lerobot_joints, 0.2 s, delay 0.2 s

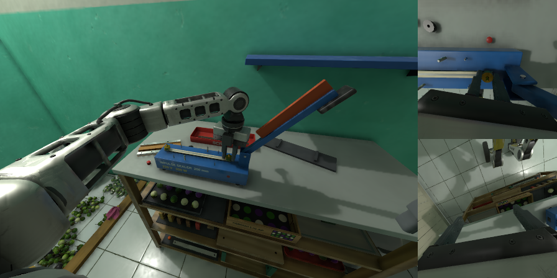R joints 129 66 -102 125 -64 100 -120, 319 -251 221, 0 0 -100, 0 100 0, 110. L joints 85 26 -80 81 84 -97 -130, 508 113 91, 0 0 -100, -8 -100 0, 24. Torso joints 385. Base. Camera 122 34 427, 77 32 -56, 38 -93 0
{"right_j1.pos": 128.6, "right_j2.pos": 66.0, "right_j3.pos": -102.4, "right_j4.pos": 125.3, "right_j5.pos": -64.1, "right_j6.pos": 99.7, "right_j7.pos": -120.2, "right_grip.pos": 100, "left_j1.pos": 84.9, "left_j2.pos": 25.8, "left_j3.pos": -80.0, "left_j4.pos": 81.0, "left_j5.pos": 84.1, "left_j6.pos": -97.0, "left_j7.pos": -129.9, "left_grip.pos": 22, "t1.pos": 384.7, "forward.pos": 0.0, "left.pos": 0.0, "turn_left.pos": 0.0}

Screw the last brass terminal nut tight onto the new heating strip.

{"right_j1.pos": 128.6, "right_j2.pos": 66.0, "right_j3.pos": -102.4, "right_j4.pos": 125.3, "right_j5.pos": -64.1, "right_j6.pos": 99.7, "right_j7.pos": -120.2, "right_grip.pos": 100, "left_j1.pos": 84.9, "left_j2.pos": 25.8, "left_j3.pos": -80.1, "left_j4.pos": 81.0, "left_j5.pos": 84.1, "left_j6.pos": -97.0, "left_j7.pos": -139.2, "left_grip.pos": 0, "t1.pos": 384.7, "forward.pos": 0.2, "left.pos": -0.1, "turn_left.pos": 0.0}
